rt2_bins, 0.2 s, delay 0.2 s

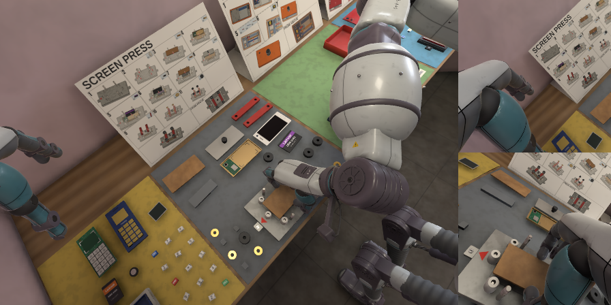R 477 240 38, 0 4 -100, 100 0 0, 31, tips 24 23 137, 24 93 138, 9 56 79. L 704 582 326, 0 0 -100, -95 30 0, 119, tips 21 14 152, 30 -130 154, 6 -130 154. Camera 395 442 648, 41 -26 -88, -68 -72 -10

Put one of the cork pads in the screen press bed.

0 128 128 124 128 128 128 222 128 128 128 128 128 128 128 128 128 128 128 128 128 128 128 0 128 128 128 128 128 128 128 128 128
